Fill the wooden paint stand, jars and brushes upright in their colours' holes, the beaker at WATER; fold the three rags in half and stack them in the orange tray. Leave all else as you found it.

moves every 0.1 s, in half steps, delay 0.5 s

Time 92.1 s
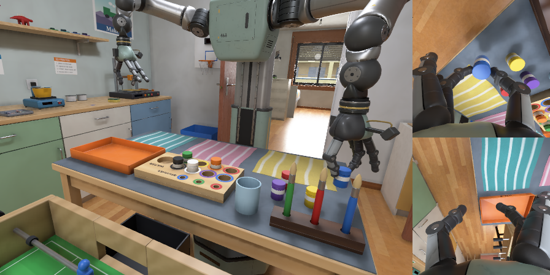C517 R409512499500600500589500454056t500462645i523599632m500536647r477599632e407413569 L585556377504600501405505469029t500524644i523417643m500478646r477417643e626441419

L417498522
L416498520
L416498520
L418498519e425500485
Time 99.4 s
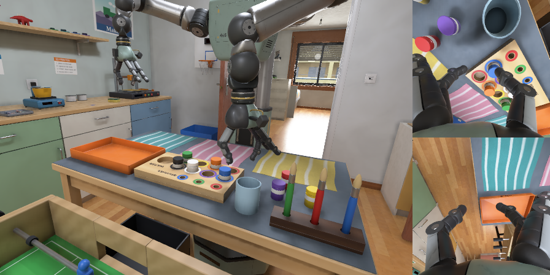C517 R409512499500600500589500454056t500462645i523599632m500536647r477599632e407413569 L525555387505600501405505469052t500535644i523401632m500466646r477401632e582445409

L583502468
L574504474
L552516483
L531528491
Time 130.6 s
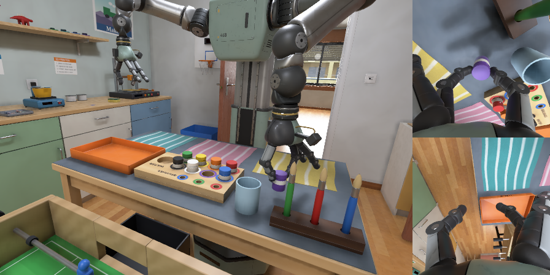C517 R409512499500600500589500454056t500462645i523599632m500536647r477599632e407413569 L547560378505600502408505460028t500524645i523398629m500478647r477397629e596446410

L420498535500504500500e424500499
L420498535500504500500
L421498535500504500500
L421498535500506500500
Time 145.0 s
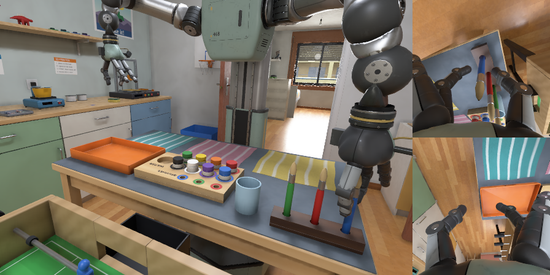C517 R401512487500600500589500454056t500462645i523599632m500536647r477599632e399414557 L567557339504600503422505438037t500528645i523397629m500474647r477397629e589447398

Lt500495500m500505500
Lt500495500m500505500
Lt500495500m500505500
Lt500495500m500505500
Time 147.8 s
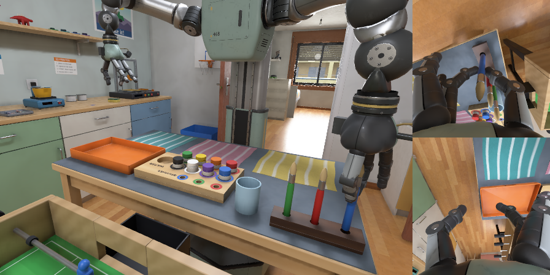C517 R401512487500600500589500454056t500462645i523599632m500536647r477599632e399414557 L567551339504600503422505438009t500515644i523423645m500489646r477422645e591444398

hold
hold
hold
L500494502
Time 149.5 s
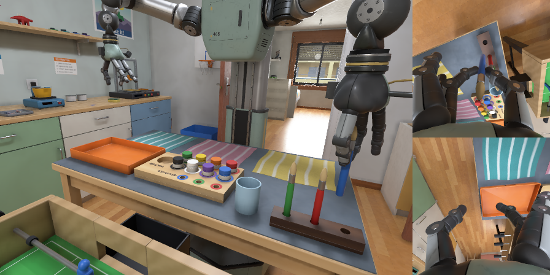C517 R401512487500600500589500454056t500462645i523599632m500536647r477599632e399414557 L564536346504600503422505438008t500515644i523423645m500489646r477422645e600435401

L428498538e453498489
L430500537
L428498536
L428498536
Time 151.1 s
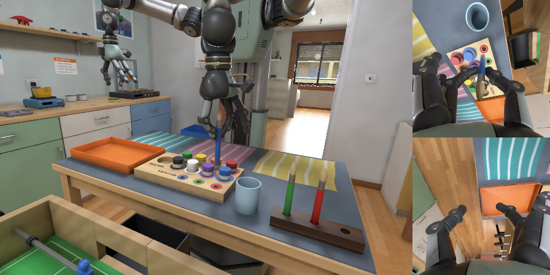C517 R400512487500600500589500454056t500462645i523599632m500536647r477599632e399414557 L504536381504600503422505438008t500515644i523423645m500489646r477422645e566433398

L477544515
L495546505
L504542499
L504532499
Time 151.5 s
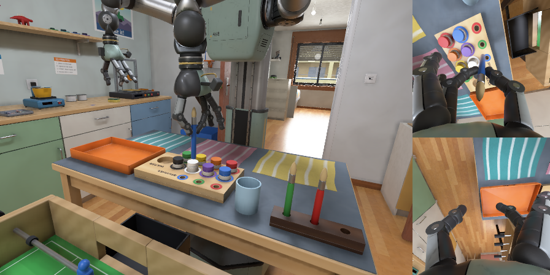C517 R400512487500600500589500454056t500462645i523599632m500536647r477599632e399414557 L489536388505600503422506438008t500515644i523423645m500489646r477422645e552434401

L502520502
L502512502
L502506502
hold
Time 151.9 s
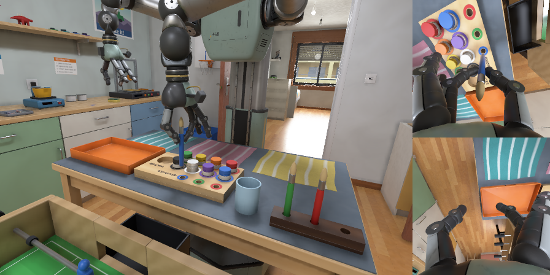C517 R400512487500600500589500454056t500462645i523599632m500536647r477599632e399414557 L482544392505600503422506438008t500515644i523423645m500489646r477422645e545439403

hold
hold
hold
L504498499
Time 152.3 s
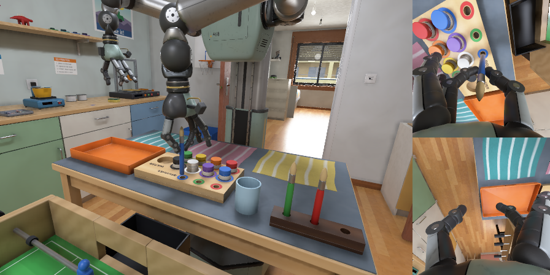C517 R400512487500600500589500454056t500462645i523599632m500536647r477599632e399414557 L482550392504600503422505438008t500515644i523423645m500489646r477422645e544443404

hold
L504498499
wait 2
L504500501
hold
L506500499
L506502499
hold
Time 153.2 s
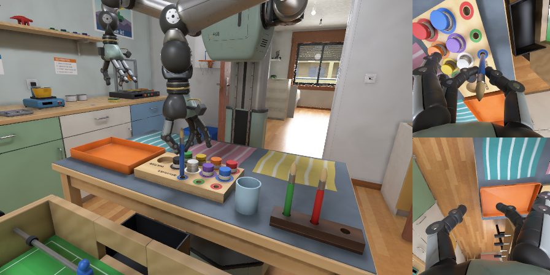C517 R400512487500600500589500454056t500462645i523599632m500536647r477599632e399414557 L482550391504600503422505438008t500515644i523423645m500489646r477422645e544443404

L504500499
hold
hold
hold
hold
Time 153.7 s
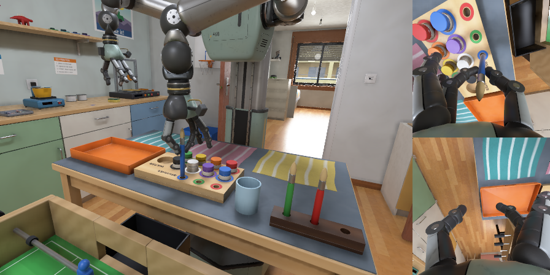C517 R400512487500600500589500454056t500462645i523599632m500536647r477599632e399414557 L483551391504600503422505438008t500515644i523423645m500489646r477422645e544443404

L503500504
hold
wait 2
L502500502
hold
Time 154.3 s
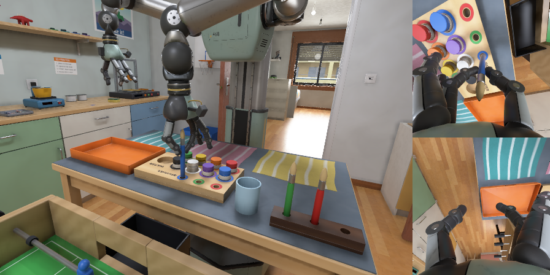C517 R400512487500600500589500454056t500462645i523599632m500536647r477599632e399414557 L483551391504600503422505438008t500515644i523423645m500489646r477422645e544443404

L502502502
L502504502
L504504501
L504502501
L502502502
hold
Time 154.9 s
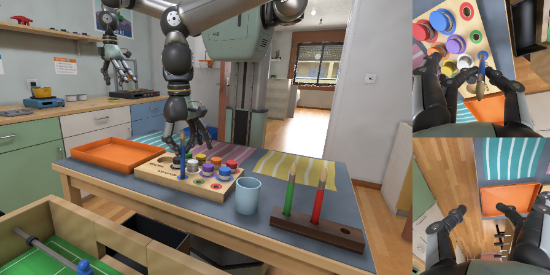C517 R400512487500600500589500454056t500462645i523599632m500536647r477599632e399414557 L483551391504600503422505438008t500515644i523423645m500489646r477422645e544444404

hold
hold
L504500501
L504502501
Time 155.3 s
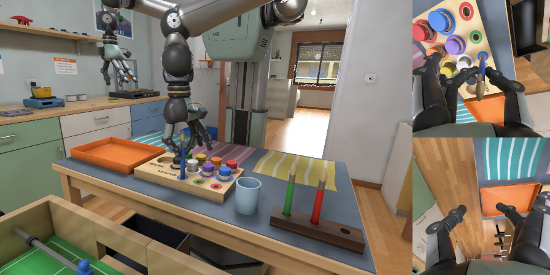C517 R400512487500600500589500454056t500462645i523599632m500536647r477599632e399414557 L483552391504600503422505438008t500515644i523423645m500489646r477422645e544444404

L504504501
L502506500
L502508500
L502508502
L504506501
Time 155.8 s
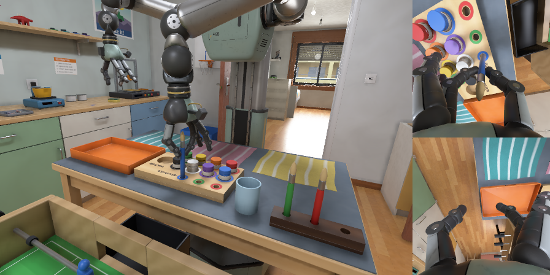C517 R400512487500600500589500454056t500462645i523599632m500536647r477599632e399414557 L483553391504600503422505438008t500515644i523423645m500489646r477422645e544445404

L504506501
hold
L502502502
hold
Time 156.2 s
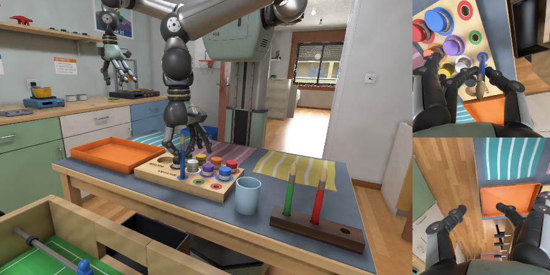C517 R400512487500600500589500454056t500462645i523599632m500536647r477599632e399414557 L483555391504600503422505438008t500515644i523423645m500489646r477422645e543446404

hold
hold
hold
hold
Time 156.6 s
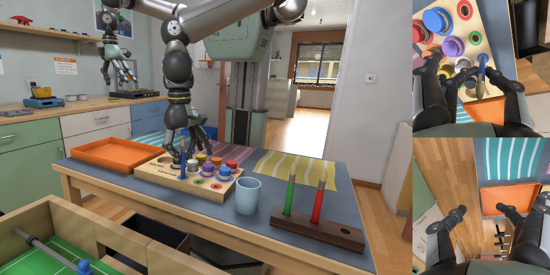C517 R400512487500600500589500454056t500462645i523599632m500536647r477599632e399414557 L483556391504600503422505438008t500515644i523423645m500489646r477422645e543447404

L502500500
L502502500
L502502502
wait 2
Lt500494498m500509497
Lt500501500m500501500
Lm500499500
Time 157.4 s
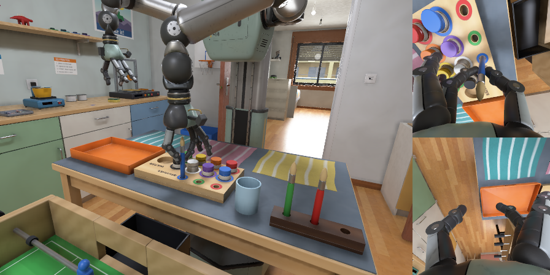C517 R400512487500600500589500454056t500462645i523599632m500536647r477599632e399414557 L483556391504600503422505438008t500515644i523423645m500489646r477422645e543447404

Lt500501500
Lt500501500
Lt500501500m500499500
Lt500505500i500498499m500495500r500498499
Lt500510500i500488494m500489500r500487493
Lt500512500i500483491m500488500r500486492
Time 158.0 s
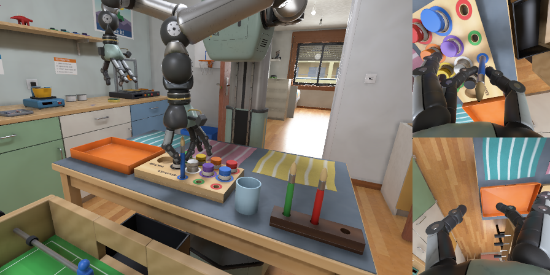C517 R400512487500600500589500454056t500462645i523599632m500536647r477599632e399414557 L483557391504600503422505438012t500516645i523423645m500487647r477422645e543447404

Lt500511500i500486492m500489500r500486492
Lt500506500i500487491r500488491
Lt500503500i500491492r500490492
Li500493494r500493494
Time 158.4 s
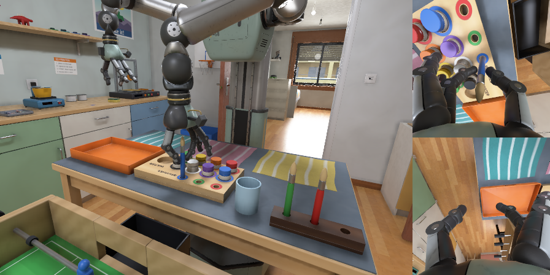C517 R400512487500600500589500454056t500462645i523599632m500536647r477599632e399414557 L483557391504600503422505438017t500519645i523422645m500484647r477421645e543447404

hold
Li500497498r500498498
hold
Li500497497r500499499
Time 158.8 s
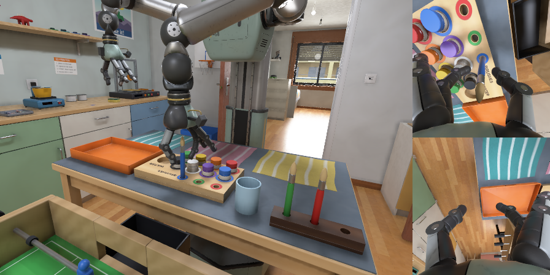C517 R400512487500600500589500454056t500462645i523599632m500536647r477599632e399414557 L483557391504600503422505438040t500530645i523403634m500472647r477403634e543447404

hold
hold
L502492502
L502484502
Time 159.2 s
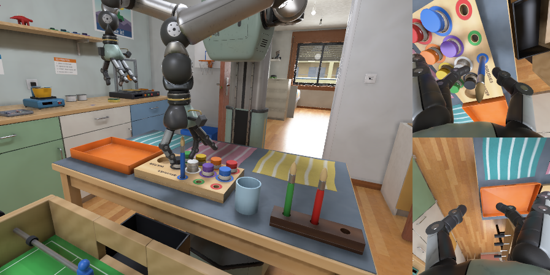C517 R400512487500600500589500454056t500462645i523599632m500536647r477599632e399414557 L483557391504600503422505438042t500530645i523400632m500471647r477398630e543447404

L502472502
L504460501
L504446501
L502436502
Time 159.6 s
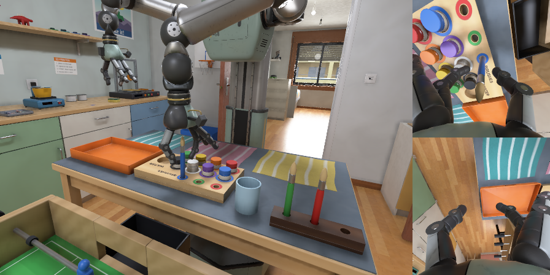C517 R400512487500600500589500454056t500462645i523599632m500536647r477599632e399414557 L483557391504600503422505438042t500530645i523398629m500471647r477398629e543447404

L504424499
L513422495
L537444480
L562472463e545474489
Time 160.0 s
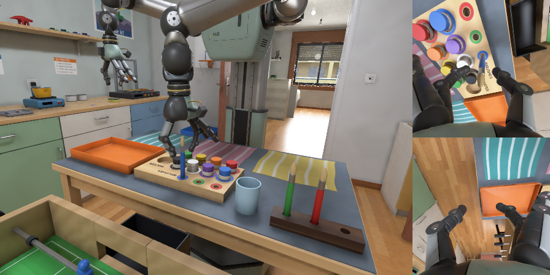C517 R400512487500600500589500454056t500462645i523599632m500536647r477599632e399414557 L483550391504600503422505438042t500530645i523398629m500471647r477398629e544444404

L576492453e552486487
L578498451
L578502453
L576502453
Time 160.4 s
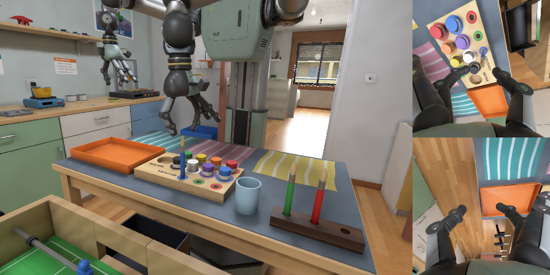C517 R400512487500600500589500454056t500462645i523599632m500536647r477599632e399414557 L484535390504600503422505438042t500530645i523398629m500471647r477398629e548435402

L578502453
L578502453
L578502453
L576502453
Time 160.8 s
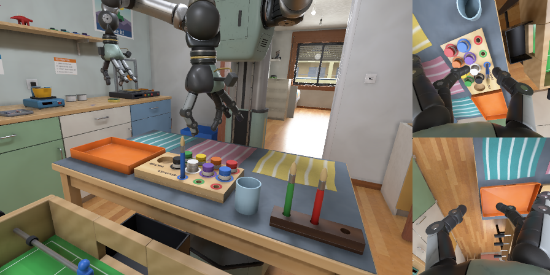C517 R400512487500600500589500454056t500462645i523599632m500536647r477599632e399414557 L500533380504600503422505438042t500530645i523398629m500471647r477398629e560431399

L578502453
L575502456
L569502459
L558500465e513496501
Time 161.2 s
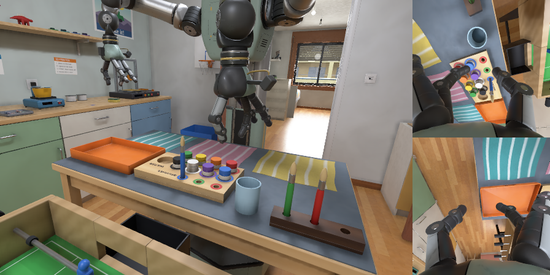C517 R400512487500600500589500454056t500462645i523599632m500536647r477599632e399414557 L516534369504600503422505438042t500530645i523398629m500471647r477398629e573431398

L547500472
L536498478
L528500486
L517498492
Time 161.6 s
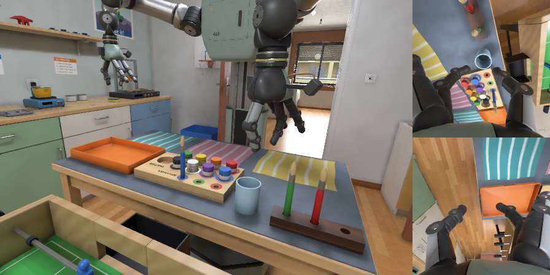C517 R400512487500600500589500454056t500462645i523599632m500536647r477599632e399414557 L532535359504600503422505438042t500530645i523398629m500471647r477398629e583432398

L510498498
L504498501
hold
hold
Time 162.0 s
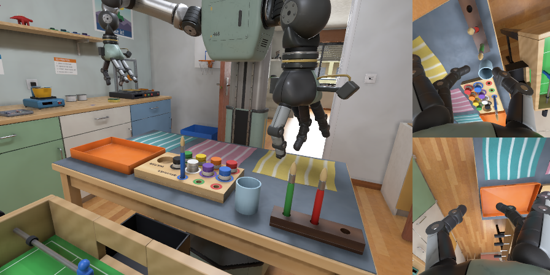C517 R400512487500600500589500454056t500462645i523599632m500536647r477599632e399414557 L541535352504600503422505438042t500530645i523398629m500471647r477398629e587431398

hold
hold
L499500504
hold
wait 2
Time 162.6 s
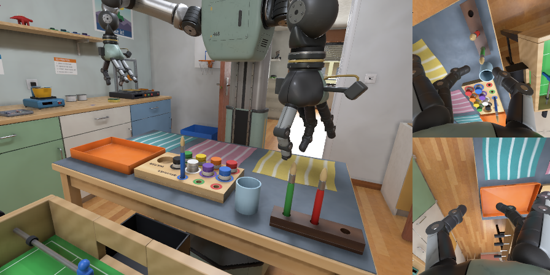C517 R400512487500600500589500454056t500462645i523599632m500536647r477599632e399414557 L543535351504600503422505438042t500530645i523398629m500471647r477398629e587431398

L500500502
L502506502
L504514501
L504522501
L502530500
L502536502
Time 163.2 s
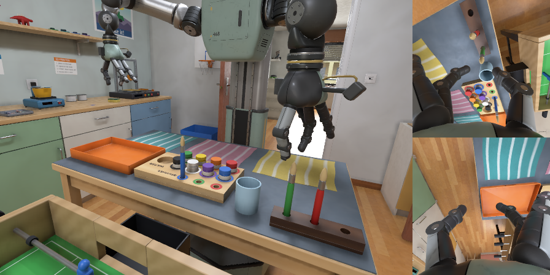C517 R400512487500600500589500454056t500462645i523599632m500536647r477599632e399414557 L542535352504600503422505438042t500530645i523398629m500471647r477398629e587432398

L502540502
L502544502
L502542502e487540499
L502540502
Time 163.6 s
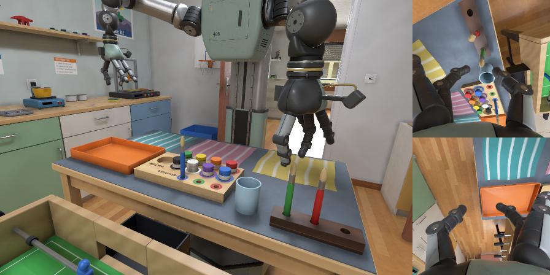C517 R400512487500600500589500454056t500462645i523599632m500536647r477599632e399414557 L543539351504600503422505438042t500530645i523398629m500471647r477398629e587433398

L503534504
L500526502
L500514502
L500508502
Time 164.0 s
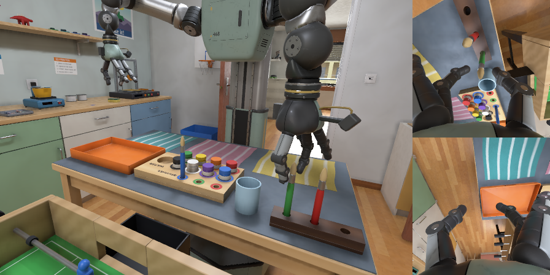C517 R400512487500600500589500454056t500462645i523599632m500536647r477599632e399414557 L543549351504600503421505438042t500530645i523398629m500471647r477398629e584438397

hold
L501500504
hold
hold
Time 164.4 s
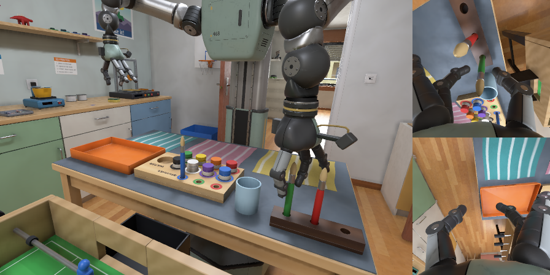C517 R401512487500600500589500454056t500462645i523599632m500536647r477599632e398414557 L543556351504600503422505438042t500530645i523398629m500471647r477398629e583444398

Lt500498500m500502500
Lt500495500m500505500
hold
Lt500495500m500505500
Lt500495500m500505500
Lt500495500m500505500
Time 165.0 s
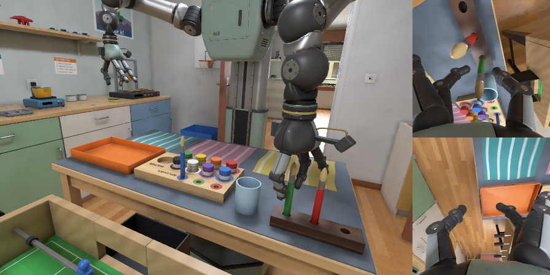C517 R400512487500600500589500454056t500462645i523599632m500536647r477599632e398414557 L543557351504600503422505438042t500530645i523398629m500471647r477398629e583445398

Lt500495500m500505500
Lt500495500m500505500
Lt500495500m500505500
Lt500495500m500505500
